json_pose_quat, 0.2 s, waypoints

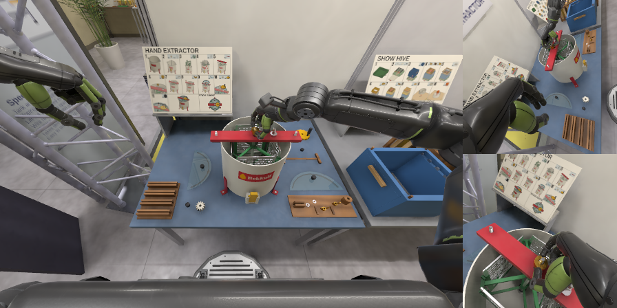R 511 -84 1022, -5 31 -95, 97 25 3, 11, tips 18 28 107, 18 64 108, 6 45 63, -10 41 57, -22 42 51. L 358 299 1194, 0 0 -100, -64 77 0, 15, tips 15 -32 124, 23 -62 125, 6 -62 125, -10 -40 66, -22 -39 60. Base. Camera 99 1 1396, 64 0 -77, 0 -100 0
{"right": {"position": [0.511, -0.084, 1.022], "rotation": [0.114, -0.603, -0.782, -0.110], "gripper": 0.011, "thumb": [0.018, 0.028, 0.107], "index": [0.018, 0.064, 0.108], "middle": [0.006, 0.045, 0.063], "ring": [-0.010, 0.041, 0.057], "little": [-0.022, 0.042, 0.051]}, "left": {"position": [0.358, 0.299, 1.194], "rotation": [0.001, 0.341, -0.940, -0.002], "gripper": 0.015, "thumb": [0.015, -0.032, 0.124], "index": [0.023, -0.062, 0.125], "middle": [0.006, -0.062, 0.125], "ring": [-0.010, -0.040, 0.066], "little": [-0.022, -0.039, 0.060]}, "base": [0.000, 0.000, 0.000]}

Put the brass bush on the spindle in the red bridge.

{"right": {"position": [0.510, -0.085, 1.021], "gripper": 0.000, "thumb": [0.018, 0.032, 0.104], "index": [0.019, 0.057, 0.105], "ring": [-0.010, 0.043, 0.056], "little": [-0.021, 0.041, 0.051]}, "left": {"middle": [0.006, -0.063, 0.125], "little": [-0.021, -0.038, 0.059]}}
